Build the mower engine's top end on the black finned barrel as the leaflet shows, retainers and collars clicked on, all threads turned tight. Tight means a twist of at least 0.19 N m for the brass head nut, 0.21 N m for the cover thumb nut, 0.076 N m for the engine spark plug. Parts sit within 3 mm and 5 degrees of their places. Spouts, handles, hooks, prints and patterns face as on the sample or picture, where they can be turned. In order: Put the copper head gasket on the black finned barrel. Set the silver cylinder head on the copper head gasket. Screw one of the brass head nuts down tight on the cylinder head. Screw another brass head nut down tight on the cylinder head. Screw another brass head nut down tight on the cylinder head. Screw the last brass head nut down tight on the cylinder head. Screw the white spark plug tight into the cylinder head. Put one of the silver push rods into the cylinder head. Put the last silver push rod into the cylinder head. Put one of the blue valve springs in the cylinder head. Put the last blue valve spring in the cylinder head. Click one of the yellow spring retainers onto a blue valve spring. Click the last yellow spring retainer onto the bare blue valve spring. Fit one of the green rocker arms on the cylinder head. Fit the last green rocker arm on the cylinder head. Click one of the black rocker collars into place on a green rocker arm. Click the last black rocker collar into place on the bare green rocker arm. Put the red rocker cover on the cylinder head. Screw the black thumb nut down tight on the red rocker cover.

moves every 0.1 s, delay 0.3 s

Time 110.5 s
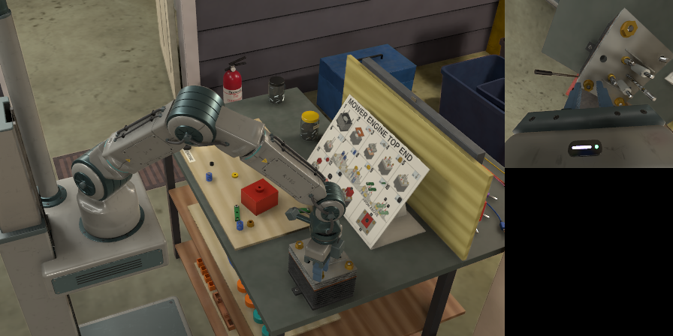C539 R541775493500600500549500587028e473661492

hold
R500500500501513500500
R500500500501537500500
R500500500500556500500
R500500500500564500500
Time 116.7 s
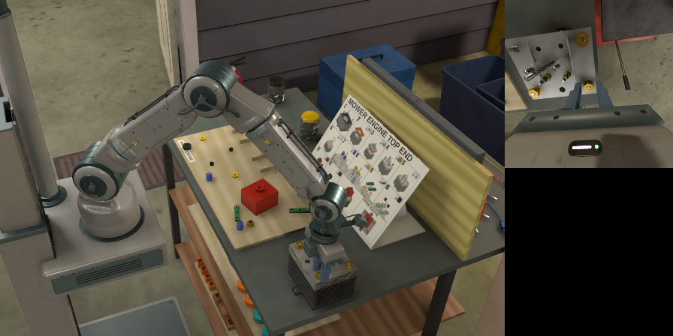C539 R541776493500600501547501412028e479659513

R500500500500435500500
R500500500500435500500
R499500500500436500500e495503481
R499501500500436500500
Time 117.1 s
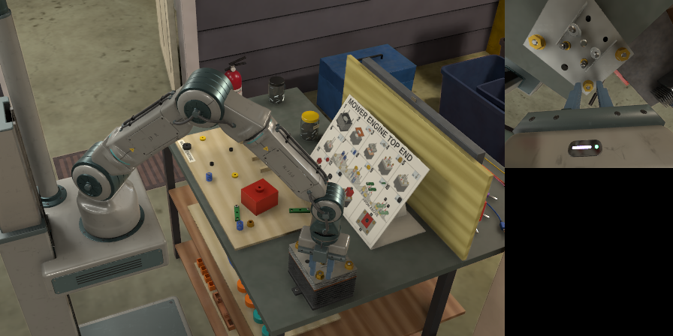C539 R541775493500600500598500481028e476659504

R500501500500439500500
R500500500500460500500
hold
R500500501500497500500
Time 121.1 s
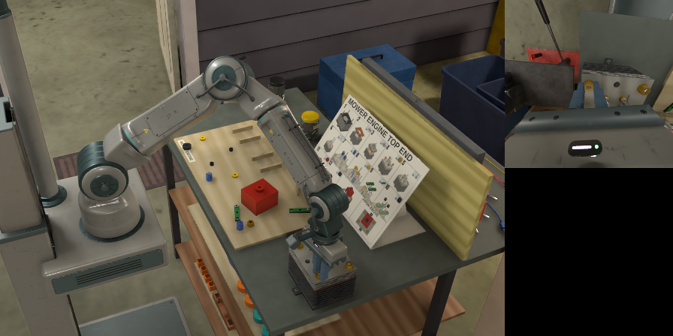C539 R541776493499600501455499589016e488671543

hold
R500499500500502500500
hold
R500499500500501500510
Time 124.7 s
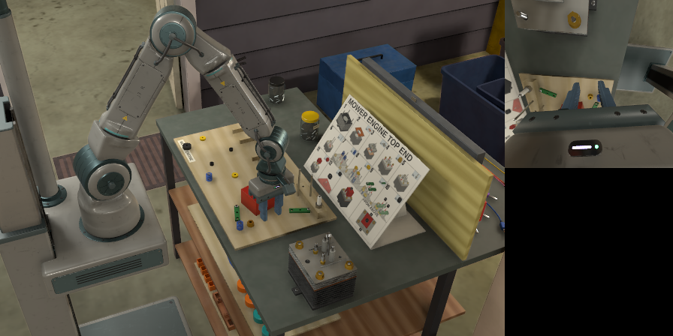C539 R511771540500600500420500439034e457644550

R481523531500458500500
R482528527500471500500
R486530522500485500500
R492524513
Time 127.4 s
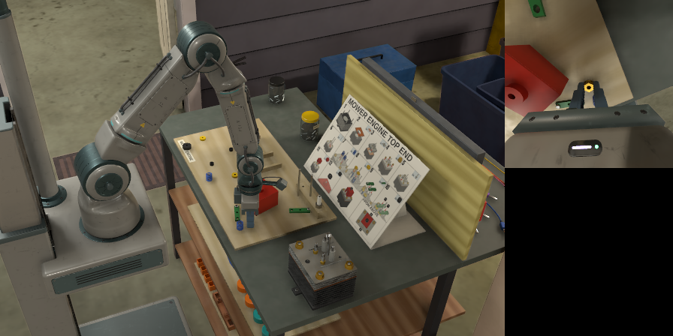C539 R498799561500600500499500400016e472657557

R500496500
R501490499500498500500
R505480496500491500500
R509472493500481500500
R515469489500468501500
R519472486500459501500
R523477484500454500500
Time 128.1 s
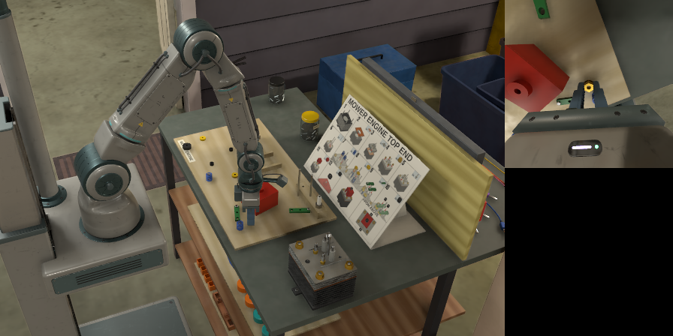C539 R498795561500600500503500400016e469654556

R524481483500453500500
R523483483500453500500
R523486484500453500500
R523487484500453500500
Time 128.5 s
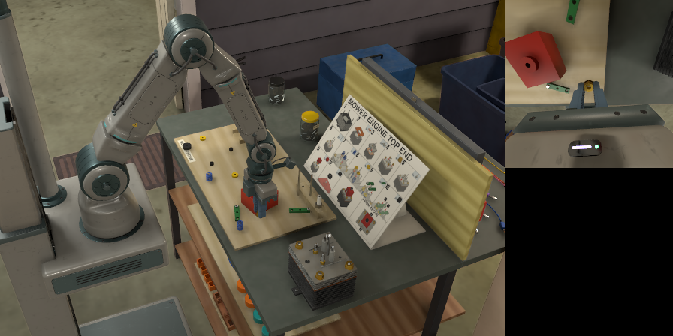C539 R506784556499600500553501415016e465648546

R523488484500453500500
R524489483500453500500
R524490483501453499500
R524491483501453500500
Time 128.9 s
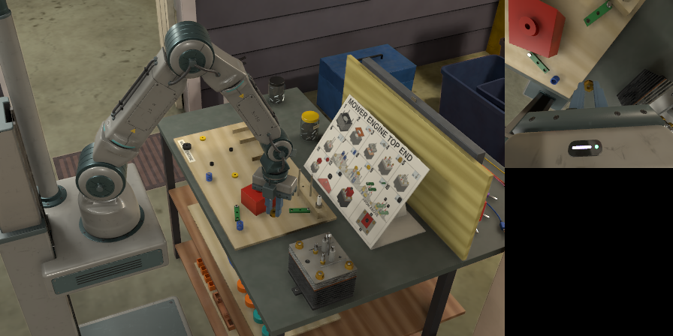C539 R515778549499600500594501465016e467648534

R524491482500453500500
R526492482500453500500
R527492481500453499500e509511476
R529493479500453499500e510513476
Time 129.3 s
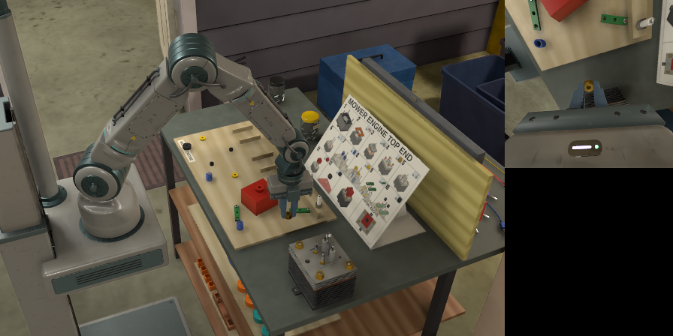C539 R525774542499600501596500529016e470650523

R530494478500455500500
R532496477500466500500
R531498478500478500500
R522501484500490499500
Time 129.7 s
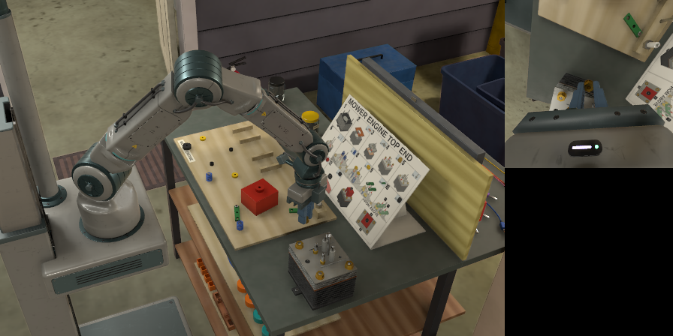C539 R536770535500600500558500581016e473654512

R512503492
R505503497
R502501499500500500500
R500500500
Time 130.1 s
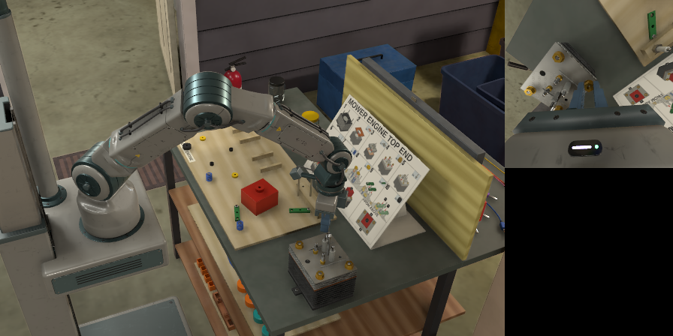C539 R547770527499600501526500596016e478661505

hold
hold
hold
R500503500
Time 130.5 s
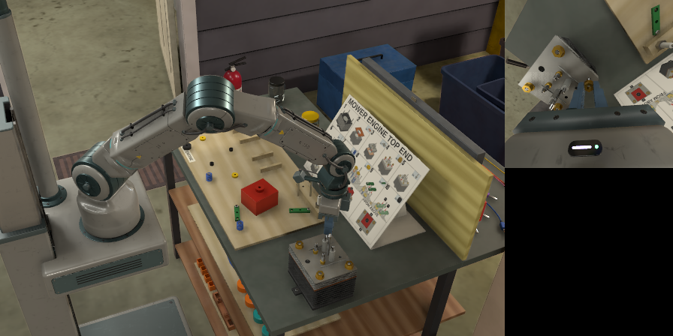C539 R549770526500600501526500597016e479662504

R500506500500499500500
R500507500
R500507500
R500508501
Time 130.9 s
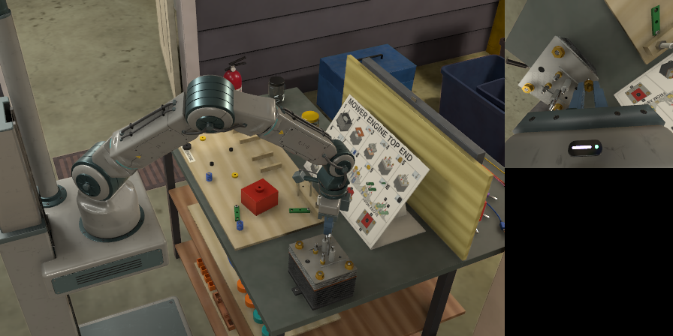C539 R548771526500600501526499597016e479662504

R500510501
R500507500
hold
hold
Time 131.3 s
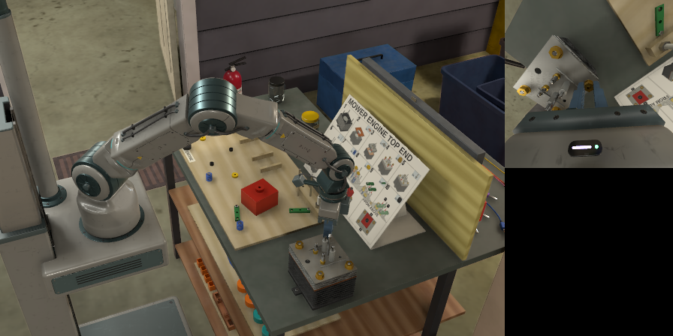C539 R548774526500600501525500597016e480664504

R500501500500525500500
R500501500500550500500
R500501500500564500500
R500501500500565500500
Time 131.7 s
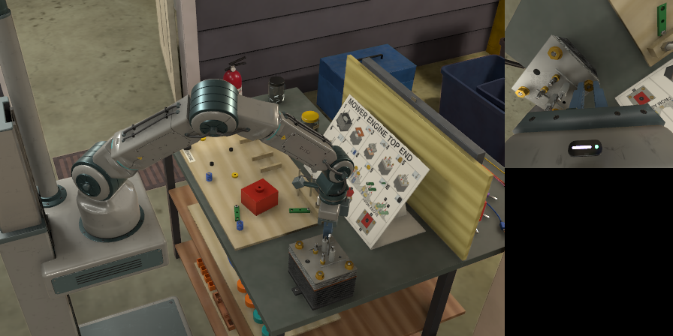C539 R548775526500600500527500596016e481665504

R500501500500565500500
R500501501500565500500
R500501501500565500500
R501500500500565500500
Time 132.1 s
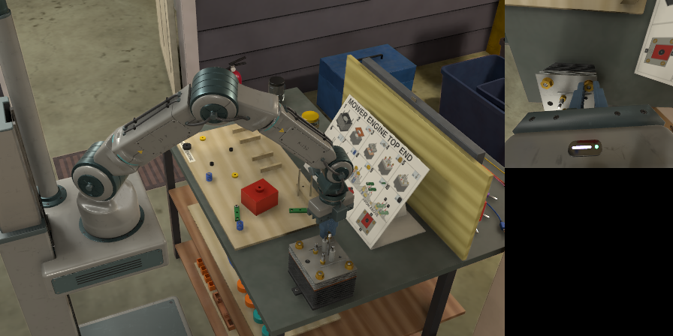C539 R548775526500600501591500542016e481662512

R501500500500565500500
R501500500500564500500
R501500500500564500500
R501500500500565500500
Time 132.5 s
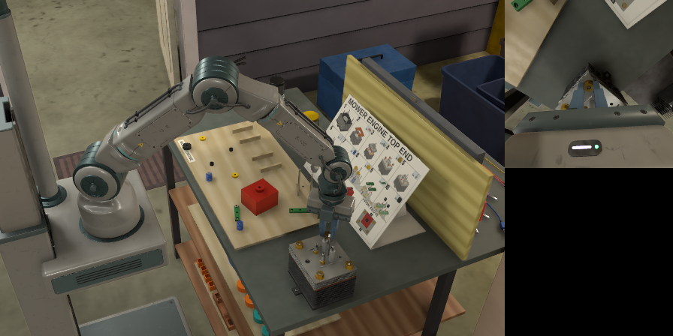C539 R548775526499600501589501455016e481661521

R501500500500565500500
R501500500500565500500
R501500500500565500500
R501500500500565500500
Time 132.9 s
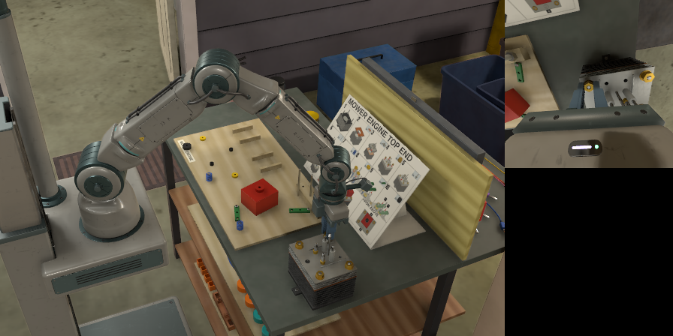C539 R548775526499600501521501402016e481661530

R501499500500564500500
R501499500500564500500
R501499500499565500500
R501499500499565500500
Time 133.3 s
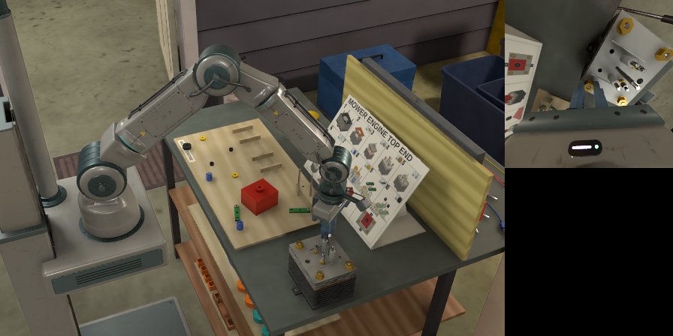C539 R548775526499600501436500423016e482662539

R500499500499565499500
R500499500500565499500
R500499500500565500500
R500499500500564500500
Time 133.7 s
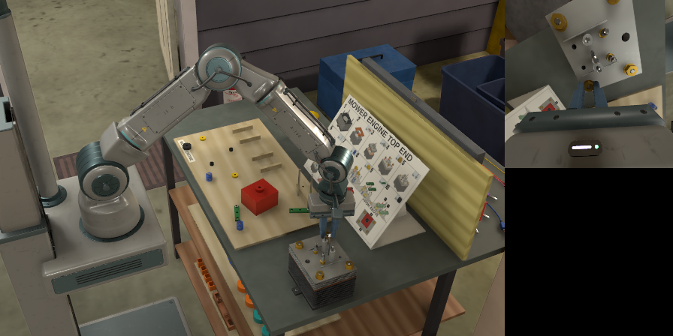C539 R548776526499600501400499501016e482665547

R500499500499564500500
R500499500499565500500
R500499500499565500500
R500498500499561499500e501516521
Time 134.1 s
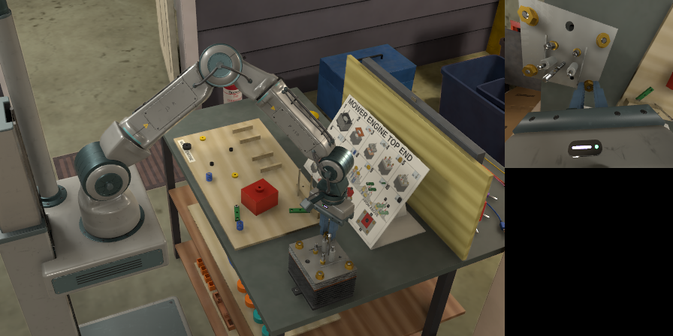C539 R548776526499600501439499579016e483668556

R500498500499540499500
hold
R500498500500503500500
hold
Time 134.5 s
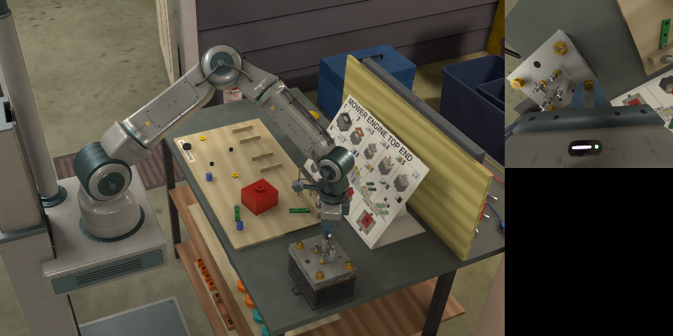C539 R548776526499600501523500597016e483675566

hold
R500498501500499500512
hold
hold
hold
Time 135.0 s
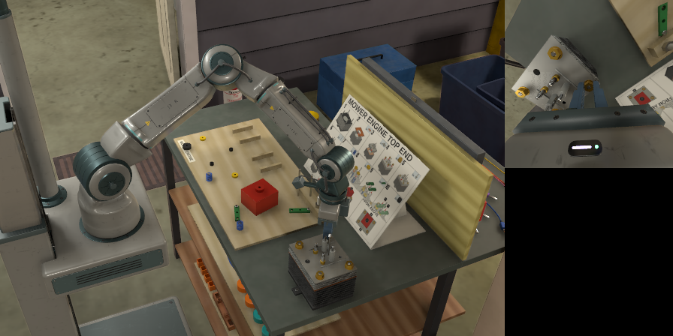C539 R548776526499600501526500597016e483675566

R500501499500487500500
R500501499500463500500
R500500499500444500500
R500500500500436501500
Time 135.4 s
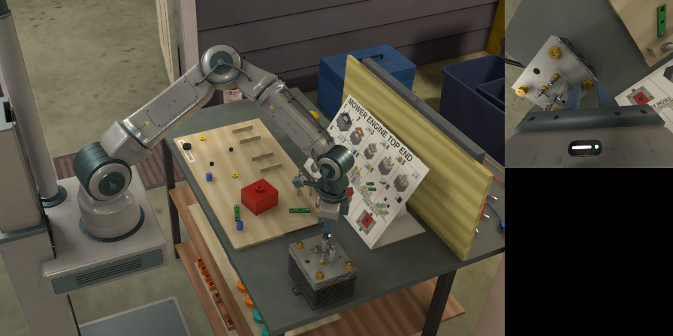C539 R549775526500600500525500597028e483675566

R499500500500435501500
R500500500500435500500
R500500499501436500500
R500500500500436500500
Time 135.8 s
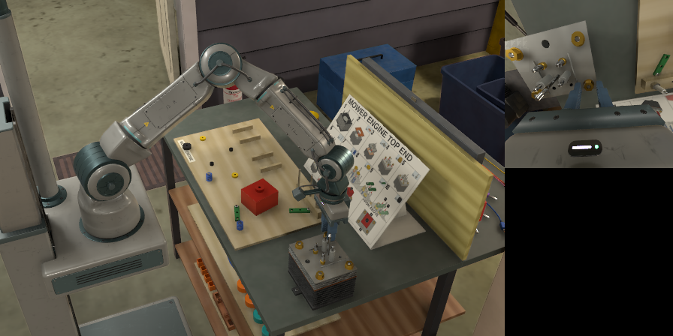C539 R549775526499600500461499592028e483671560

R500500500500435501500
R500500500500435501500
R500500500500435500500
R500500500501436500500
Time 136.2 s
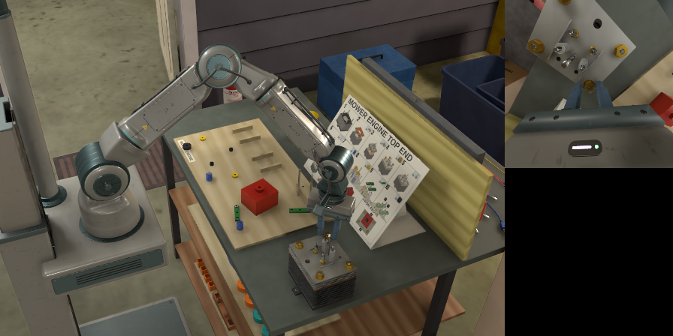C539 R549775526500600501404500528028e482666551

R500500500500436500500e499495481
R500500499500436500500
R500500500500435500500
R500499500500435501500
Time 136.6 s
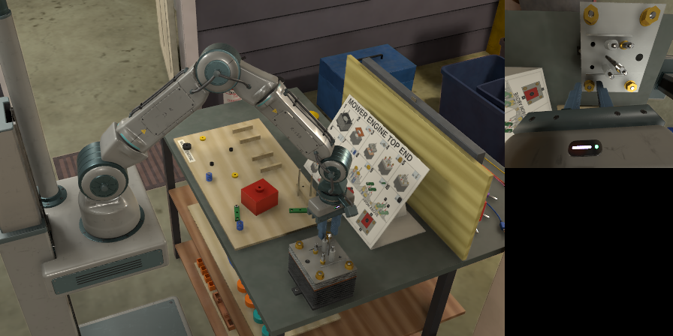C539 R548775526500600500419500442028e482663542

R500500500500435501500
R500500500500435500500
R500500500500436500500
R499500500500436500500
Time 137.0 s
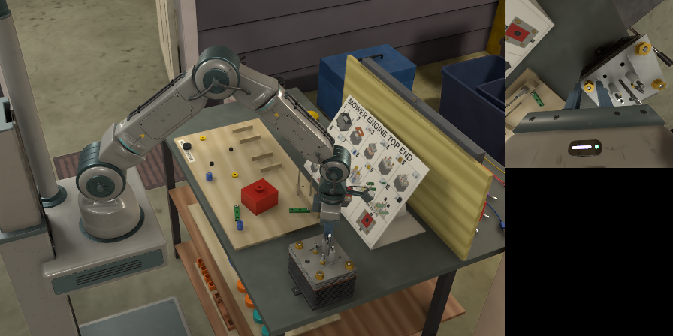C539 R549775526500600500495500400028e481661534

R500501501500436500500
R500500500501435500500
R500500500500435500500
R500500499500435500500
